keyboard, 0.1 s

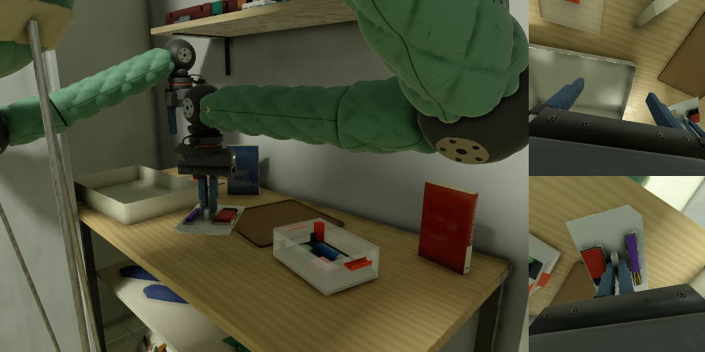R -119 265 772, 0 100 0, -99 0 15, 8. L -229 152 1089, 0 100 0, 68 0 -74, 110. Camera 1097, 0 25 97, 100 1 0

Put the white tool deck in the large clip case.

R> d11 r2 s4 e7 x8
